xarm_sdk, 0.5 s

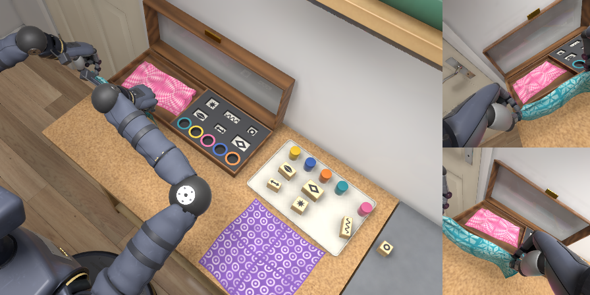R 554 65 140, 1 14 -99, 100 -10 0, 0, tips 15 40 125, 16 55 126, 6 45 63, -10 43 56, -22 42 51. L 570 262 150, -1 -14 -99, -100 9 0, 0, tips 16 -44 122, 16 -57 124, 7 -45 63, -10 -43 56, -22 -42 51. Base. Camera 123 -504 1081, 43 27 -86, 57 -82 2
right.set_servo_cartesian([554.2, 64.6, 139.9, -179.9, -8.0, 84.5])
right.set_gripper_position(0)
right.move_thumb(14.6, 39.7, 125.4)
right.move_index(16.2, 54.6, 126.4)
right.move_middle(6.3, 44.8, 62.8)
right.move_ring(-10.1, 42.7, 55.8)
right.move_little(-21.9, 41.9, 51.2)
left.set_servo_cartesian([569.7, 261.8, 150.1, -179.7, -8.1, -95.1])
left.set_gripper_position(0)
left.move_thumb(16.1, -44.0, 122.2)
left.move_index(16.3, -57.1, 123.7)
left.move_middle(6.6, -44.6, 62.5)
left.move_ring(-10.4, -42.8, 55.8)
left.move_little(-21.9, -42.1, 50.9)
base.move(0.0, 0.0, 0.0)

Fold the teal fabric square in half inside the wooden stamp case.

right.set_servo_cartesian([555.5, 68.3, 140.8, -180.0, -8.1, 84.5])
right.set_gripper_position(5)
right.move_thumb(16.2, 58.1, 118.9)
right.move_index(18.9, 36.7, 119.7)
right.move_middle(6.3, 44.6, 62.9)
right.move_ring(-10.2, 43.0, 55.5)
right.move_little(-21.2, 41.0, 51.8)
left.set_servo_cartesian([571.3, 265.3, 149.8, -179.7, -8.0, -95.1])
left.move_thumb(16.4, -53.9, 118.2)
left.move_index(18.1, -46.2, 119.6)
left.move_middle(6.6, -44.6, 62.9)
left.move_ring(-10.6, -43.1, 55.7)
left.move_little(-21.2, -41.2, 51.6)
